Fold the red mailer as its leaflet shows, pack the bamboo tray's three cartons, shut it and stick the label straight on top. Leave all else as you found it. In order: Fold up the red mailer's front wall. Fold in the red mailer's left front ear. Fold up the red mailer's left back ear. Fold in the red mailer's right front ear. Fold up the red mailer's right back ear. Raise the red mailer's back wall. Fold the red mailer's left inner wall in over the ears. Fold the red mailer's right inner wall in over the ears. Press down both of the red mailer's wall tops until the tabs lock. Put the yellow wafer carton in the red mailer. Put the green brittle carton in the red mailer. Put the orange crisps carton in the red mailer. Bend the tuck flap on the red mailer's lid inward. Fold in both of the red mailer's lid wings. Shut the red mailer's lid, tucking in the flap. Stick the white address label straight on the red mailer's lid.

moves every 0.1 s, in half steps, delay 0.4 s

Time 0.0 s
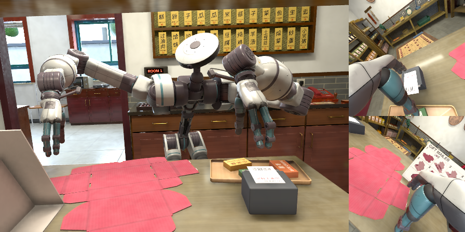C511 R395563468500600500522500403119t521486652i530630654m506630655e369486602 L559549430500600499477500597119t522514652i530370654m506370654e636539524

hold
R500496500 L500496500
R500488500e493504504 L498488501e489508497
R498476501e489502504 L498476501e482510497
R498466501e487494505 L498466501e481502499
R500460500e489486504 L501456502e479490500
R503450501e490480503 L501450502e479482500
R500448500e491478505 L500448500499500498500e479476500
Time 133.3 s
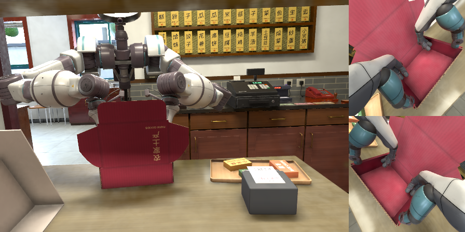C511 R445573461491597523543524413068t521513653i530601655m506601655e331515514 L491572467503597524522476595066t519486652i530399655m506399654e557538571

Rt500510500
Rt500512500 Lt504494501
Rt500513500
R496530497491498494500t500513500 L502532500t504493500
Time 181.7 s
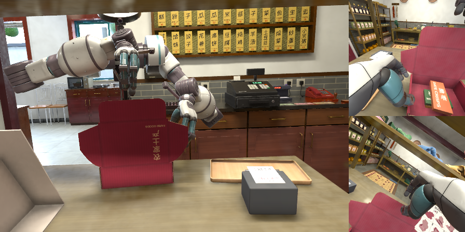C511 R470512444505591458510458410032t521532653i530584655m506584655e352502504 L502562468453583469448503585060t521482653i530402654m506402655e552568605

hold
hold
R501530486t500504500i500497500m500496500 L502512500
R503556476t500505500i500495500m500495500 L504522503
R501562474t500505500i500495500m500494500e499528506 L502528502
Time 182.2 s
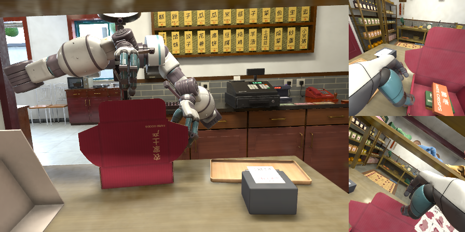C511 R470512444505591458510458410032t521532653i530584655m506584655e352502504 L503562468453582467443500582060t521482653i530402654m506402655e550569606

R502540480t500505500i500495500m500494500e497514504 L502522500
R500520492t500505500i500495500m500494500 L502518500
Rt500504500i500495500m500494500 L500516502
R500498500t500505500i500495500m500494500 L500512500
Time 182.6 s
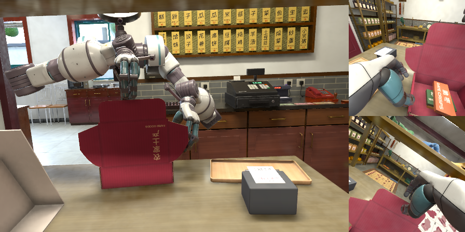C511 R470519441505591458510458410025t522536653i530581655m506581655e353505505 L503565469453582468443500582060t521482653i530402654m506402655e550570607

Rt500505500i500495500m500494500 L500510500
Rt500505500i500495500m500494500 L500510500e505498503
Rt500505500i500494500m500494500 Lt498500500
Rt499500500i500494500
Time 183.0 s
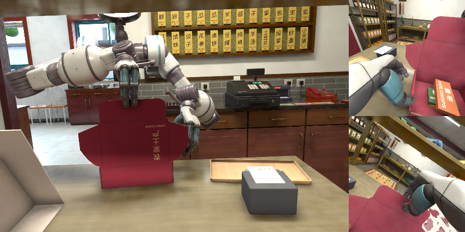C511 R470523439505591458510458410013t522541653i530575655m506573655e352507505 L503569469453582467443500582060t522482653i530402654m506402655e550571609

Rt500501500m500498499
Rt501510497i500495498m500496498 Lt496500500
Rt502520493i500491495m500494496
Rt503526490i499487494m501492496 Lt495500500
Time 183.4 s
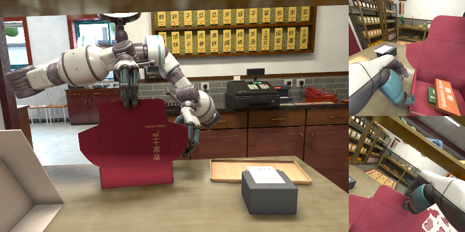C511 R470523439505591458510458410003t522545654i530569655m506568656e352507505 L504569469452582468443499582060t524482653i530402654m506402655e551570609

hold
Rt502523491m501491496 Lt494500500
hold
R498496498
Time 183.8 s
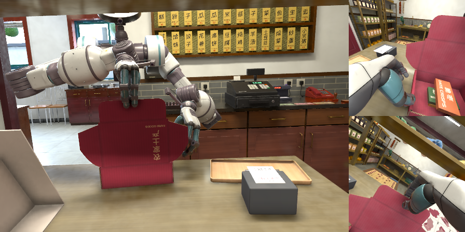C511 R470523439505591458510458410000t522547653i530567654m505567655e352507505 L504569469452582468443499582060t524482653i530402654m506402655e551570609

Lt494501500
hold
R500496498
Lt494501499
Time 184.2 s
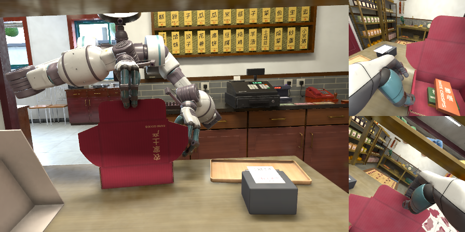C511 R470523439505591458510458410000t522547653i529566654m506567655e352507505 L504569469452582468443499582059t523482653i530402654m506402655e551570609

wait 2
R498500512484500497500 Lt494500500
R497504524468500496500
R497508524464500497500e479524512 Lt494499500
R497508514466500497500e486520509
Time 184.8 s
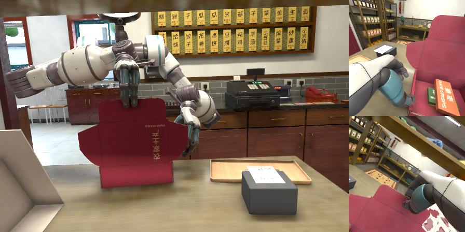C511 R470523439505591458510458410000t522547653i529566654m506566655e352507505 L503569469452582468443499582060t522483653i530402654m506402655e551570609

R499512506466502495500e488524510
R500522502464502495500e492532511
R500526502464500495500
R500536502462500496500 Lt493501499
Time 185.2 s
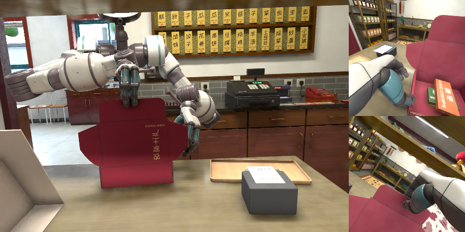C511 R470523441506584446510446417000t521547653i529567654m506567655e349510507 L503569469452582468443499582060t522482653i530402654m506402655e551570609

R500548502462500496500i500485494m501489495
R500556498460500496500e503546517
R501562496462500496500t502519493i500484493m501488494e507542514 Lt493502500
R501560496464502497500e512540513 Lt493503500
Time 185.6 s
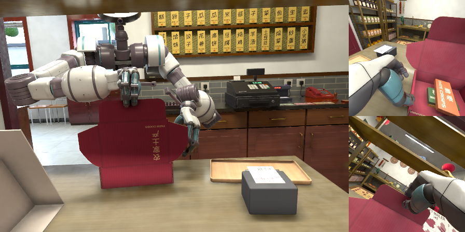C511 R470525442509566425507425434000t521548653i529568655m506568655e347516509 L503569469452581468443499582059t522481653i530402654m506402655e550570609

R500556498470502496500e514538513
R501546496476500497500
R501540496482500498500i499487495 Lt493503500
R501532496488500500500
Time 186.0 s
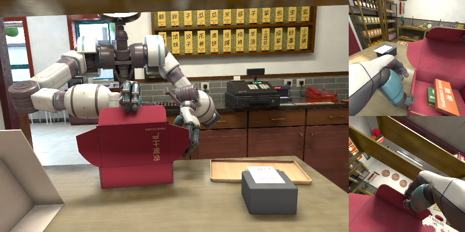C511 R470531443511542410504409458000t522550652i530567654m506568655e348524512 L503569469452582467443499582059t522481653i530402654m506402655e550571609

R501522496
R501514496500500500500
hold
hold
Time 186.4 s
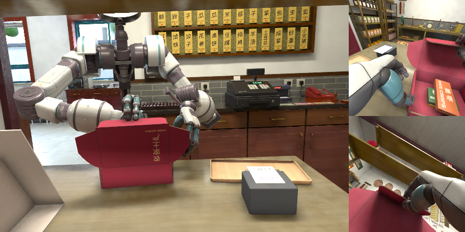C511 R470538443511523403502403477000t522548653i530566654m506567655e350530514 L503569469452582468443499582059t522482653i530402654m506402655e550570609

R501492494514502503500t502517494i499491496m500492496 Lt496500500i500502500m500502500
R501474494526502503500t501506498i500497499m500497499e487476491 Lt499496500i500505500m500505500
R501460494534500503500t500499500i500501500m500501500e484464487 Lt499496500m500505500
R501460494538500504500e484460487 Lt499495500i500505500m500505500
